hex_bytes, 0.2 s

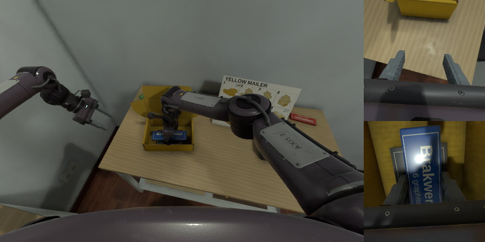R -79 690 400, -18 98 0, 0 0 100, 55. L -343 562 398, 57 82 0, -1 0 -100, 64. Base. Head 0 54. Camera 719, 0 82 58, 100 0 0

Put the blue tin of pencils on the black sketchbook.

8008008008008008005D28008008008008008006C2800800800800800
